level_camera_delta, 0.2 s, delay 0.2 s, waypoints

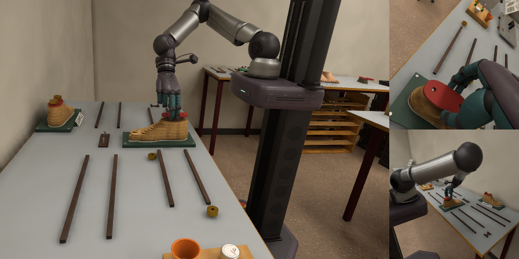R -48 275 861, 4 100 2, 25 0 -97, 35, tips 15 21 124, 24 71 126, 6 71 125, -10 42 56, -22 42 51. Base. Camera 378, 3 35 93, 100 -10 0

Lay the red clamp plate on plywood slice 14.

R500507499500500501486t501517496i499491498m500492498r500500500l500500500 B501500500
